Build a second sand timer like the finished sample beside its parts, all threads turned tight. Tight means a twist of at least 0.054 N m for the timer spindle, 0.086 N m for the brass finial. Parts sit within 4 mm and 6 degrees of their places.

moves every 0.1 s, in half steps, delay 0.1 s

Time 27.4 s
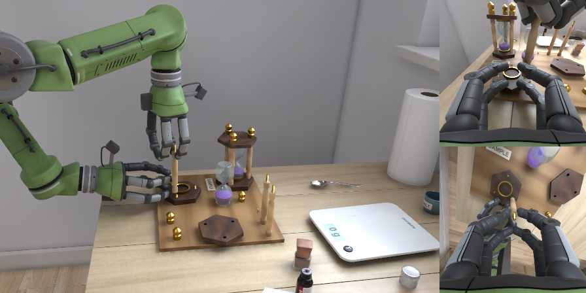C524 R472588445500600500555500417007t518491646i518514647m482505645r482494645e417531392 L469610452595516527527499404013t518515646i518485646m482485646r482515647e361559479

R502506500 Lr500501500
R502510500
R502510500
R500508502
R498510502
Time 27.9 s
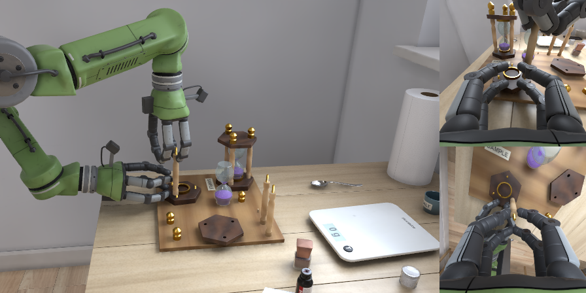C524 R473589445500600500555500417007t518491646i518514647m482505645r482494645e418532392 L469610452595516527527499404013t518515646i518485646m482486646r482515647e361559479

R500510500 Lm500499501
hold
hold
R500506498
R500502498 Lm500498501
R500500498 Lr500499500
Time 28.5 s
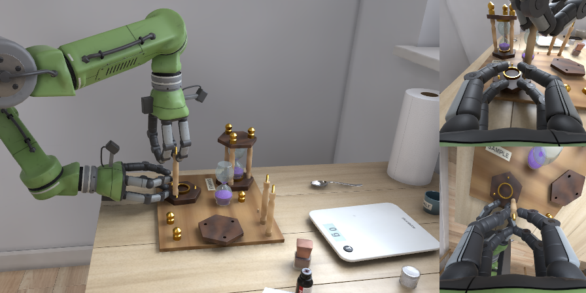C524 R472589446501600500555500417007t518491646i518514646m482505645r482494645e417533392 L469610452595516527527499404013t518515646i518485646m482486646r482516647e361559479

R502496498
hold
R502498500
Lm500498501
Lm500497501
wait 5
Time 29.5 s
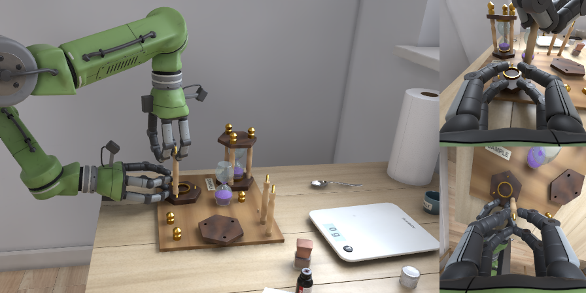C524 R472589445500600500555500417007t518491646i518514647m482505645r482494645e418532392 L469610452595516527527499404013t518515646i518485646m482485647r482515647e361559479

R504502502
hold
Lm500497501
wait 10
R502502498
R502504498
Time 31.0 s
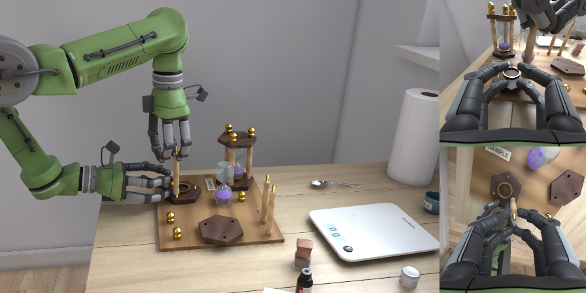C524 R473589446500600500555500417007t518491646i518514647m482505645r482494645e418532392 L469610452595516527527499404013t518515646i518485646m482485647r482515647e361559479

R502506498
R502506500
R502506500
R502506502
Lr500501500
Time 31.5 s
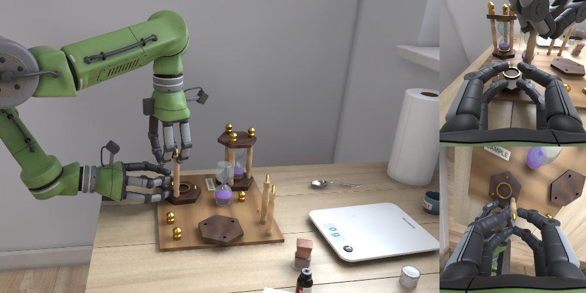C524 R473590445500600500555500417007t518491646i518514647m482505645r482494645e418533392 L469610452595516527527499404013t518515646i518485646m482485647r482515647e361559479

R502502500
hold
hold
R500502504500520500500
R500502506500546500500
R500502510500574500500
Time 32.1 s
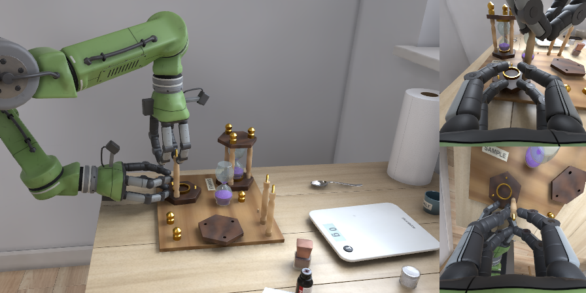C524 R473591446500600500546500411007t518490646i518513646m482505645r482494645e418533393 L469610452595516527527499404013t518515646i518485646m482485647r482515646e361559479

R500502514500596500500
R503502516500606500500
R507502516500608500500
R508502514500610500500
R512502514500610500500
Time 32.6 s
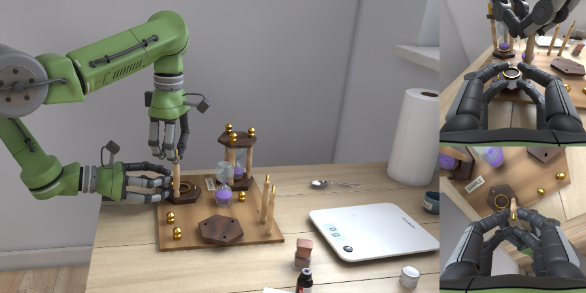C524 R473591450500600500458500409007t518491646i518514646m482505645r482494645e419537395 L469610452595516527527499404013t518515646i518485646m482485647r482515646e361559479

R514502510502608500500 Lm500498501
R516502507502608500500
R516502503500610500500
R518502501500610500500
R518502497500608500500
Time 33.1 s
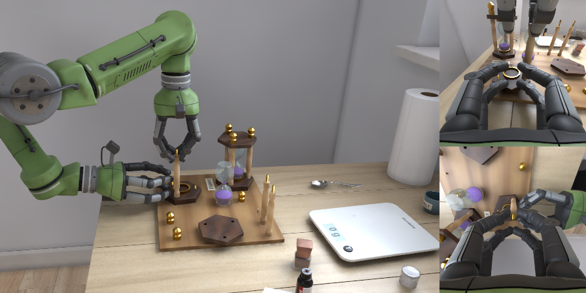C524 R477591452500600500401500488007t518491646i518514647m482505645r482494645e423541398 L469610452595516527527499404013t518515646i518485646m482485647r482515646e361559479

R516502493500608500500
R516502491502610500500
R514502488502610500500
R512502486500608500500
R508502486500608500500
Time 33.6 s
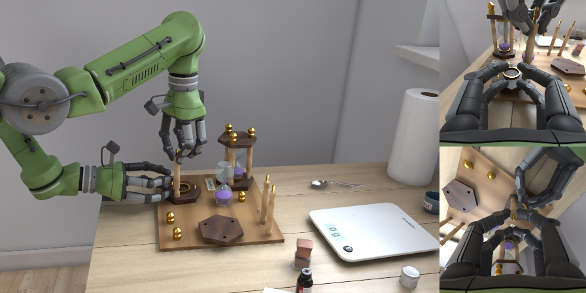C524 R481591449500600500446500584007t518491646i518514647m482505645r482494645e426546399 L469610452595516527527499404013t518515646i518485646m482485647r482515646e361559479

R505502484500608500500
R501502484500608500500e496508492
R497502484500610500500e496510492 Le500496500
R495502484500610500500
R492502486500608500500
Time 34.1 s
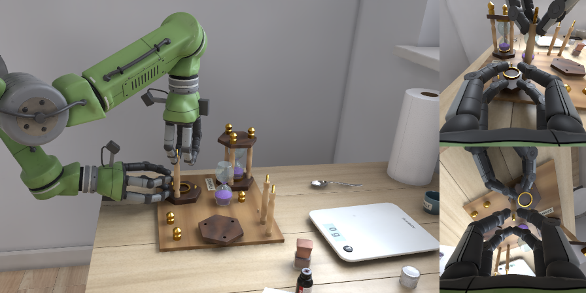C524 R481591446500600500534500594007t518491646i518514646m482505645r482494645e425549397 L469610452595516527527499404013t518515646i518485646m482485647r482515647e362558479

R490502488500604500500
R492502492500584500500
R494502496500560502500t500510496i500487495m500489495r500510495
R496502498500534502500t500503499i500495499m500496499r500504499 Lr500500501
R500502500500516500500t500499500i500501500m500501500r500499500
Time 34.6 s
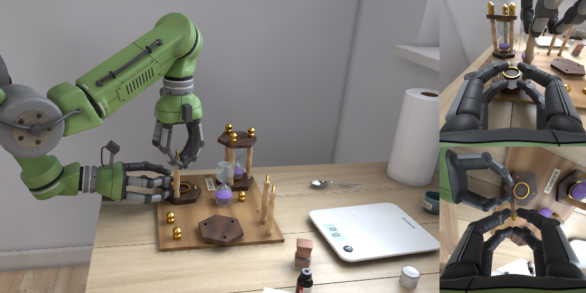C524 R478591444500600500589500545007t518490646i518514647m482505645r482494645e424553395 L469610452595516527527499404013t518515646i518485646m482485647r482515647e362558479

Rt500499500i500501500m500501500r500499500
Rt500498500i500502500m500502500r500498500
Ri500502500m500502500r500498500 Lr500501500
Rt500495500i500505500m500507500r500493500
Rt500495499m500509500r500492500
Rt500496500i500502500r500492501
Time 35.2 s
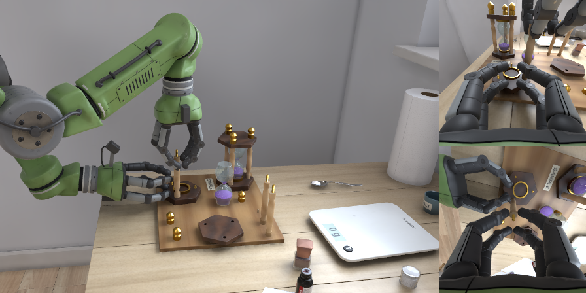C524 R478591444500600500591500541015t518487647i518517647m482509646r482490646e424553395 L469610452595517527527499404013t518515646i518485646m482485647r482515647e362558479

Rt500498500i500499500m500505501
R502500500500490500500
R504500502500470500500
R508500504500444500500m500501500r500499500
R512500508500416500500
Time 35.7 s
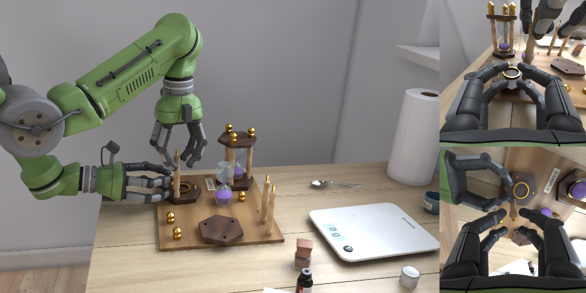C524 R479591444500600500584500555020t518482647i518518647m482517647r482483647e424552396 L469610452595517527527499404013t518515646i518485646m482485647r482515647e362558479

R512500512500398500500
R510500514500392500500 Lr500501499
R507500516500392500500
R503500516500392500500
R499500516500390500500
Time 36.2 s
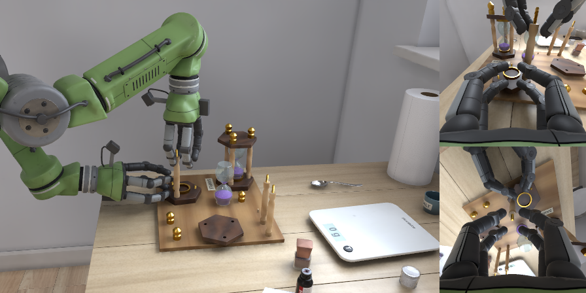C524 R481591447500600500514500599020t518482647i518518647m482518647r482482647e426549398 L469610452595517527527499404013t518515646i518485646m482485647r482515646e362558479

R497500516500390500500
R492500514500390500500 Lm500497501r500500501
R490500512500390500500e492482502
R488500508500392500500e490482498 Le494508504
R486500506502392500500e488486496
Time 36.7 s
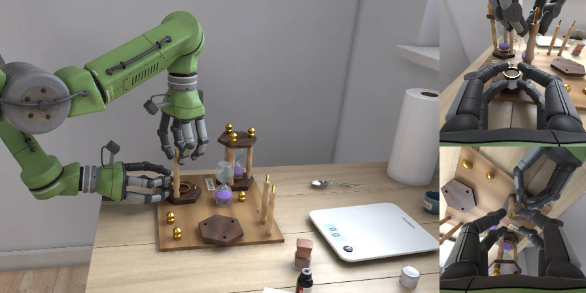C524 R479591451500600500422500563020t518482647i518518647m482518647r482482647e425544399 L469610452595517527527499404013t518515646i518485646m482485646r482515646e362558479

R484502503500390500500e488490494 Le498506502
R486500500500390500500
R486502496500392500500
R486500494500390500500
R488500490500390500500
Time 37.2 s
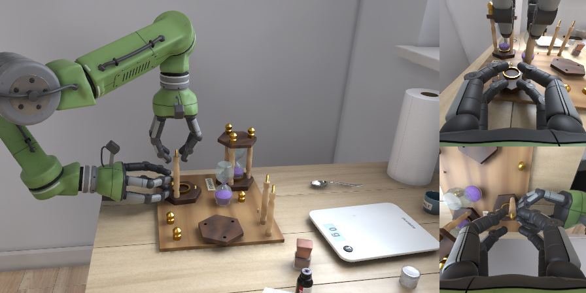C524 R475591452500600500405500468020t518482647i518518647m482518647r482482647e422541398 L469610452595516527527499404013t518515646i518485646m482485646r482515646e361559479

R490500488500392500500
R494500486500392500500
R495500484500390502500
R499500482500390500500
R501500482500392500500
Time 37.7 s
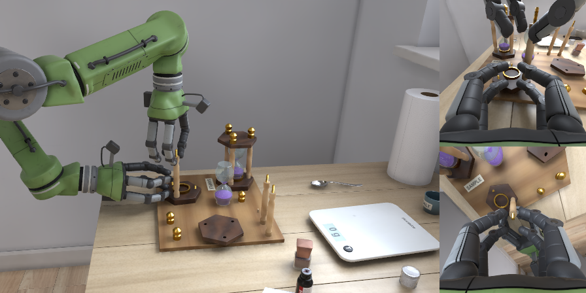C524 R472591449500600500478500402020t518482647i518518647m482518647r482482647e419538395 L469610452595516527527499404013t518515646i518485646m482485646r482515646e361559479

R504502486500402500500t500505500i500494500m500495500r500505500
R506500490500424500500 Lr500501501
R506500492500450500500t500505500i500494500m500495500r500505500
Rt500505500i500494500m500495500r500505500
R502502500500494500500t500501500i500499500m500495500r500505500
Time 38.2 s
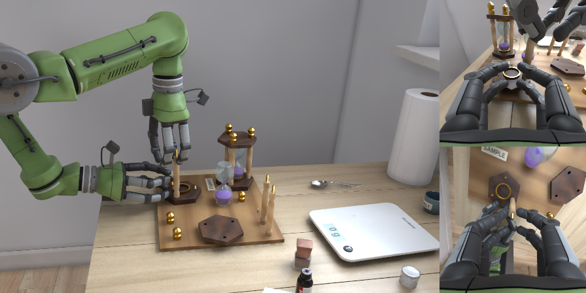C524 R473591445500600500553500415011t518486647i518513647m482514647r482486647e418535392 L469610452595516527527499404013t518515646i518485646m482485646r482515647e361559479

Rt500500499i500499499m500495500r500505500
Rm500495500r500505500
Rm500495500r500505500
Rt500505498i500492497m500495497r500505497
Rt500510497i500486495m500490495r500510495 Lr500501500
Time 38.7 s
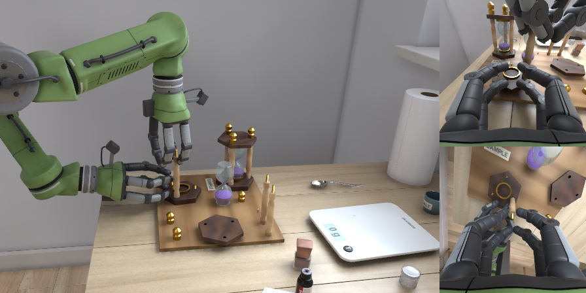C524 R473591445500600500556500417009t518487646i518512647m482506646r482494646e418535392 L469610452595517527527499404013t518515646i518485646m482485646r482515647e361559479

Rt500513495i500481492m500485491r500515491
R500500500500510500500i500482492
R498500504500530500500m500486493r500514493e500494502 Le498504500
R498500508500556500500
R498500512500584500500
R500500514500602500500
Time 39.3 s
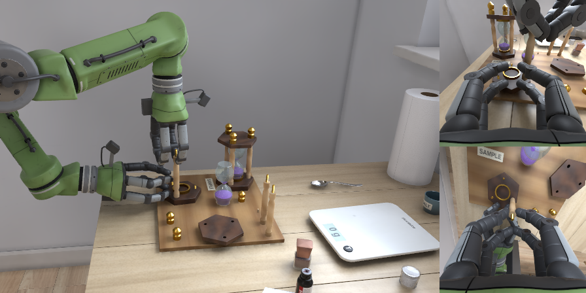C524 R473591446500600500536500407007t518488646i518511647m482505645r482495645e418535393 L469610452595517527527499404013t518515646i518485646m482485646r482515647e361559479

R503500516500608502500 Lr500502500
R505500516500608500500
R509500516500608500500
R510500514500610500500
R514500510500610500500 Lr500501501
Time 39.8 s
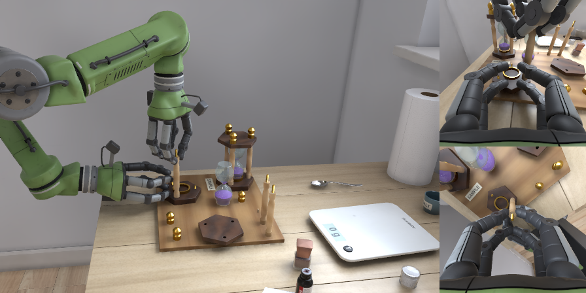C524 R474591450500600500434500425007t518488646i518511647m482505645r482495645e421539397 L469610452595517527527499404013t518515646i518485646m482485646r482515646e361559479

R514500508500608500500
R516500505500608500500
R518500501500610500500
R518500497500610500500
R516500493500608500500 Lm500499501
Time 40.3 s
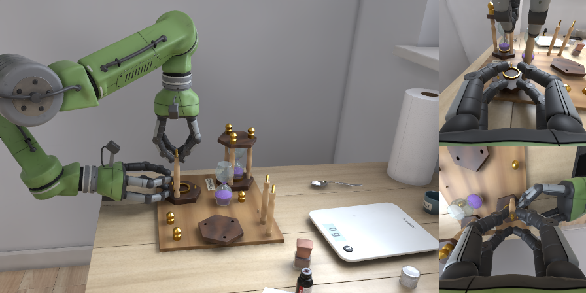C524 R477591452500600500400500506007t518488646i518511647m482505645r482495645e424542399 L469610452595516527527499404013t518515646i518485646m482485647r482515647e361559479

R516500491500608500500
R514500490500608500500
R512500486500610500500 Lr500502500
R507500484500610500500
R505500484500608500500
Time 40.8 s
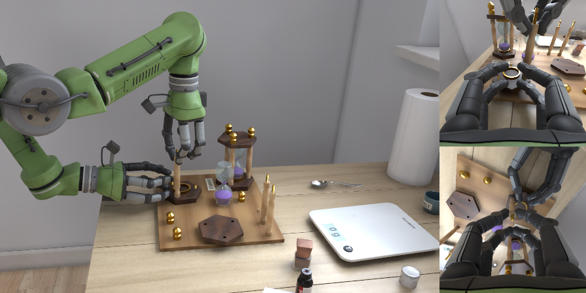C524 R480591450500600500453500588007t518488646i518511647m482505645r482495645e426546399 L469610452595516527527499404013t518515646i518485646m482485647r482515647e361559479

R501500484500608500500
R497500484500610500500
R495500484500608500500
R492500486500608502500 Lm500497501r500500501
R492500490500598502500
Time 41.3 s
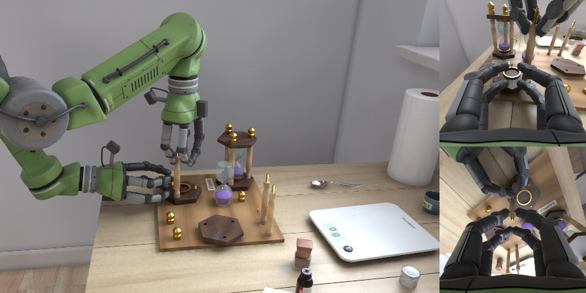C524 R480591445501600500550499587007t518488646i518511647m482505645r482495645e425551397 L469610452595516527527499404013t518515646i518485646m482486647r482516647e361559479

R492500492500576500500
R494500496500550500500t500507497i500490496m500492496r500508496
R498500498500526500500t500501500i500499500m500499500r500501500
R500500500500510500500t500499500i500501500m500501500r500499500
R500500500t500499500i500501500m500501500r500499500 Lr500500499
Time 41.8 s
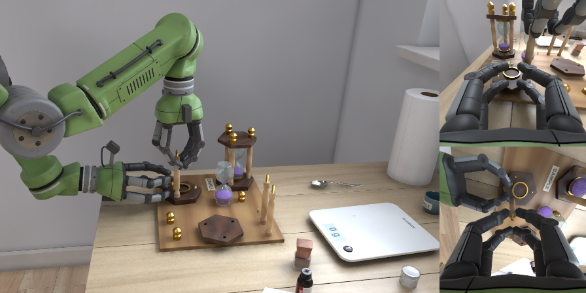C524 R479591444501600500591499542008t518488647i518512647m482506646r482494646e424553395 L469610452595516527527499404013t518515646i518485646m482485647r482515647e361559479

Rt500498499i500502499m500502499r500498499
Rt500498500i500502500m500502500r500498500 Lm500497501
Rt500495500i500505500m500509501r500491501
Ri500504500m500509501r500491501
Rt500498500
Rm500504500r500496500
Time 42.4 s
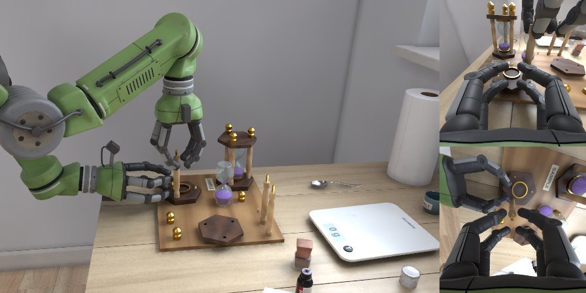C524 R478591444501600500591499541020t518482647i518517647m482515646r482485646e424553395 L469610452595516527527499404013t518515646i518485646m482485647r482515646e361559479

R502500500500488502500 Lm500496501
R506500502500468502500
R510500506500440500500 Lr500500501
R510500508500414498500
R510502512500398500500 Lr500500501
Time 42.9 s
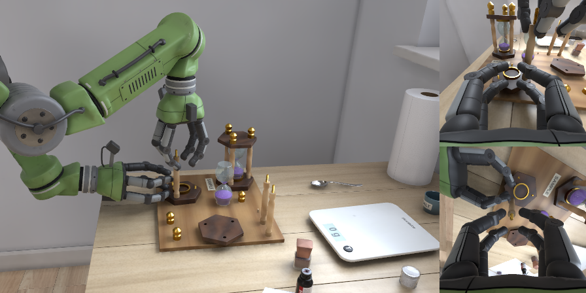C524 R479591444500600500579500562020t518482647i518518647m482518646r482482646e425552396 L469610452595516527527499404013t518515646i518485646m482485646r482515646e361559479

R508502514500392500500 Lm500497502
R507500516500390500500
R501500516500390500500
R499498516500390500500
R496500514500392500500 Lm500497501
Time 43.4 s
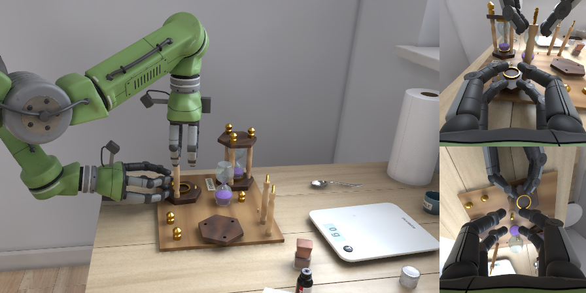C524 R481591448500600500491500600020t518482647i518518647m482518646r482482646e426548398 L469610452595517527527499404013t518515646i518485646m482485647r482515647e361559479

R492500514500392500500 Lr500501500
R490500512500390500500
R488500508500390500500
R486502506500392500500
R484500503502392500500
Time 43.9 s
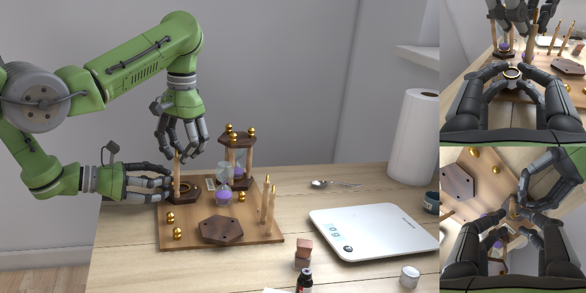C524 R479591452500600500410500544020t518482647i518518647m482518646r482482646e425544399 L469610452595516527527499404013t518515646i518485646m482485647r482515647e361559479

R484500499500390500500
R486500496500390500500
R486500494500390500500
R486502490500390500500
R488502486500390500500
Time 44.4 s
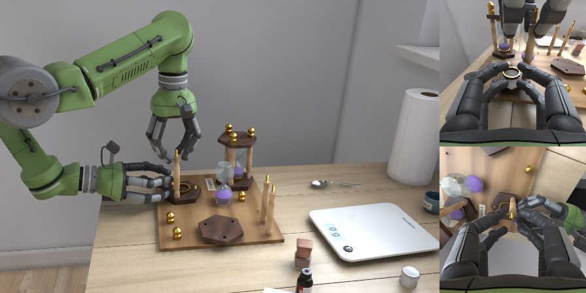C524 R474591451500600500415500447020t518482647i518518647m482518646r482482646e421542397 L469610452595516527527499404013t518515646i518485646m482485647r482515647e361559479

R493500484500392500500
R495500484500392502500
R499500484500390500500
R501500484500390500500
R504500486500404500500t500505500i500495500m500496500r500504500 Lm500498500
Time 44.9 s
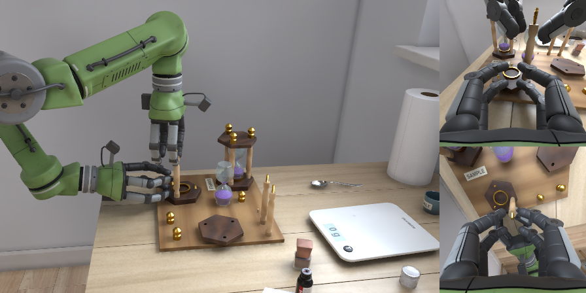C524 R472591448500600500501500400020t518482647i518518647m482518646r482482646e418539394 L469610452595516527527499404013t518515646i518485646m482485647r482515647e361559479

R506502488500426500500 Lr500502500
R506502492500454500500t500505500i500495500m500496500r500504500
R502500496498480500500t500505500i500495500m500496500r500504500
Rt501500500i500495500m500496500r500504500 Lm500498501
Rt500500499i500499499m500496500r500504500
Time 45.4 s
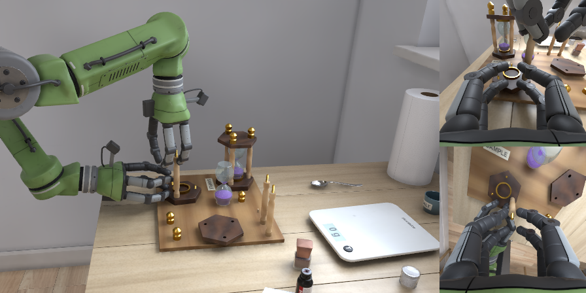C524 R473591445500600500556500417011t518487647i518513647m482513646r482487646e418537392 L469610452595516527527499404013t518515646i518485646m482485646r482515646e361559479

R502502500i500499499m500496500r500505500
Rm500496500r500505500
Rm500496500r500505500
Rm500495500r500504500
Rt500503499i500495498m500496498r500504498 Lr500501501
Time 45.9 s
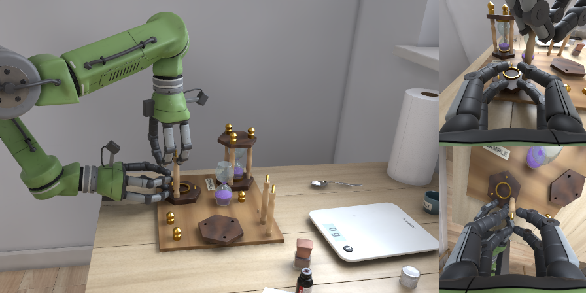C524 R473591445500600500556500417011t518486646i518513647m482508647r482493647e418537392 L469610452595517527527499404013t518515646i518485646m482485646r482515646e361559479

Rt500507497i500488495m500491495r500509495 Lm500498502
Rt500511496i500483493m500485492r500515492
R500500502502512500500t500511495i500484493r500515492
R498500504502532500500i500484493
R498500508500558500500 Lm500497501
R498500514500586500500
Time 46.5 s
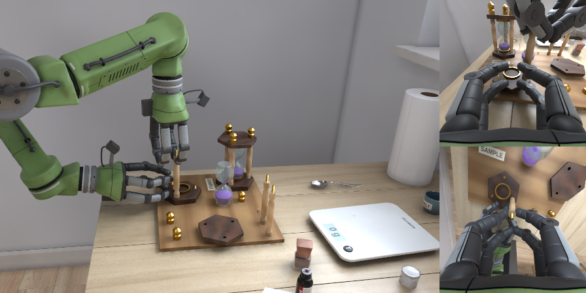C524 R473591445500600500541500409008t518488646i518511646m482506646r482495646e418537392 L469610452595517527527499404013t518515646i518485646m482485647r482515647e361559479

R499500516500602500500
R503498518500608500500
R505498518500610500500
R509500516500610500500 Lr500501500
R512500514500608500500
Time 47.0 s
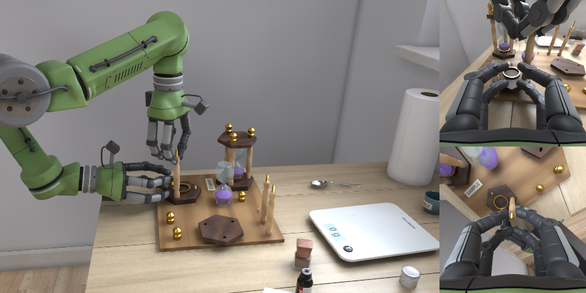C524 R473591450500600500440500420008t518488646i518511646m482506646r482495646e420542396 L469610452595517527527499404013t518515646i518485646m482485647r482515647e361559479

R514500512500608500500
R516500507500610500500
R518500503500610500500
R518500501500608500500
R518498497500608498500 Lm500498500
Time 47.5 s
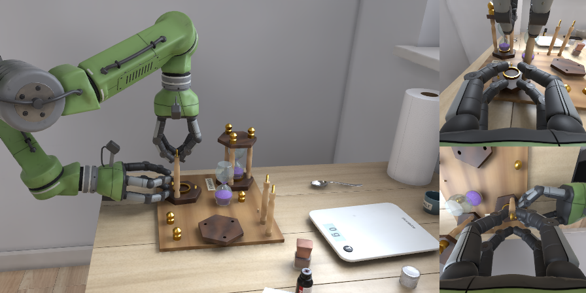C524 R477591452500600500400500498008t518488646i518511646m482506646r482495646e423544399 L469610452595516527527499404013t518515646i518485646m482485647r482515647e361559479

R518498493500608500500
R516500491500608500500
R514500488500610500500
R512498486500610500500 Lm500498501
R507500484500608500500
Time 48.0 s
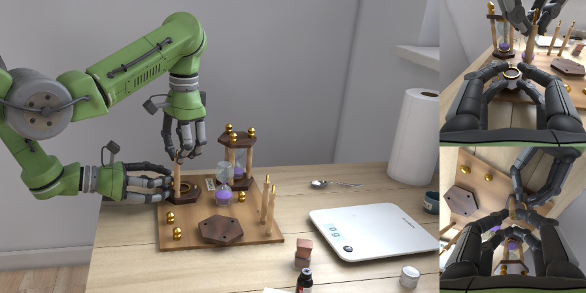C524 R481591450500600500446500584008t518488646i518511646m482506646r482495646e426547399 L469610452595516527527499404013t518515646i518485646m482485646r482515647e361559479

R505500484500608500500
R501500482500610500500
R497500482500610500500
R493500484500608500500
R492500486500608502500
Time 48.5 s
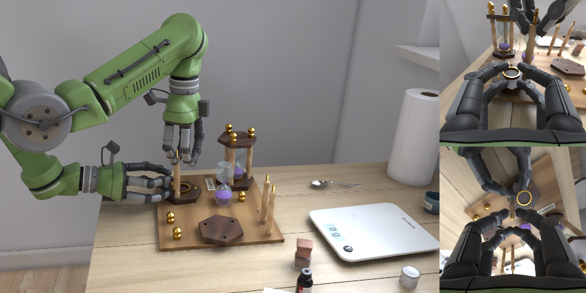C524 R481591446501600500543499590008t518488646i518511646m482506646r482495646e426552397 L469610452595516527527499404013t518515646i518485646m482485646r482515647e361559479

R492500488500596502500
R492500492498574500500e494498494 Le498504500
R494500496498546500500t500505498i500492497m500493497r500507497e496494496
R498500498500524500500t500501500i500500501m500499500r500501500
Rt500499500i500501500m500501500r500499500 Lr500500501
